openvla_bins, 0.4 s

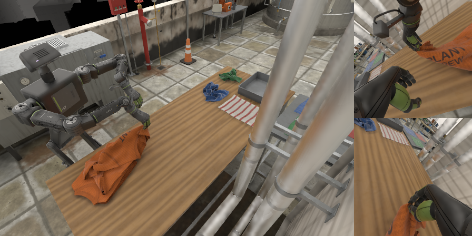R -215 47 1295, -2 73 68, 99 10 -9, 0, tips 18 48 121, 23 60 126, 4 53 124, -13 51 122, -28 52 109. L -307 -85 1409, 3 73 68, -80 -39 45, 40, tips 15 -19 125, 21 -75 125, 4 -75 125, -12 -75 122, -27 -77 109. Base. Camera 1113, -4 -73 -68

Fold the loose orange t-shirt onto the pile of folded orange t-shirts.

128 128 128 128 128 128 0 128 128 128 128 128 128 128 128 128 128 128 128 128 128 128 128 128 128 128 128 128 107 128 128 128 128 128 128 128 128 128 128 128 128 128 128 128 148 199 128
